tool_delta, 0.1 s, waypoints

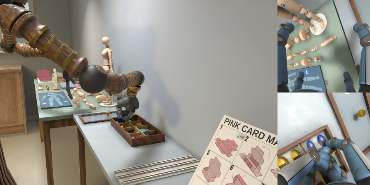R -97 458 1431, -31 89 34, 74 0 67, 0, tips 0 36 114, 21 0 179, 0 -8 139, 9 -1 160. L -385 320 1734, 38 78 49, 70 10 -70, 195, tips 0 110 179, 110 0 179, 0 -110 179, -110 0 179. Base. Camera 500, 0 21 98, 100 0 0

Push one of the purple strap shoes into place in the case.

R504500493500499500500t500499508i499500499m500492489r511501488 L500500500500500500500 B500500500
